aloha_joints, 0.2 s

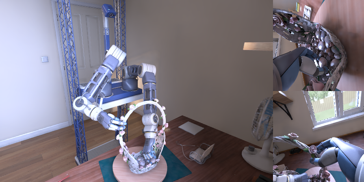R joints 7 57 -44 103 -59 -87 116, 750 -321 324, 39 82 -42, 90 -43 1, 18, tips 12 20 105, 20 47 105, 5 54 105, -9 35 51. L joints -17 74 14 73 -67 -1 -4, 798 -168 71, 41 23 -88, -20 97 16, 17, tips 14 -19 104, 13 -58 105, 5 -38 54, -8 -36 48. Torso joints 643. Camera 1270 -669 678, -74 61 -30, 64 77 0
[-0.303, 1.284, 0.237, 1.281, -1.177, -0.026, -0.069, 0.20, 0.014, -0.019, 0.104, 0.013, -0.058, 0.105, 0.005, -0.038, 0.054, -0.008, -0.036, 0.048, 0.129, 0.997, -0.766, 1.801, -1.028, -1.520, 2.031, 0.23, 0.012, 0.020, 0.105, 0.020, 0.047, 0.105, 0.005, 0.054, 0.105, -0.009, 0.035, 0.051, 0.643]

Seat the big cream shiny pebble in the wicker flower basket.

[-0.309, 1.286, 0.226, 1.279, -1.172, -0.033, -0.067, 0.20, 0.014, -0.018, 0.104, 0.013, -0.059, 0.105, 0.005, -0.038, 0.054, -0.008, -0.035, 0.048, 0.128, 0.996, -0.767, 1.801, -1.030, -1.520, 2.033, 0.04, 0.014, 0.023, 0.104, 0.019, 0.044, 0.104, 0.005, 0.054, 0.105, -0.009, 0.035, 0.051, 0.643]
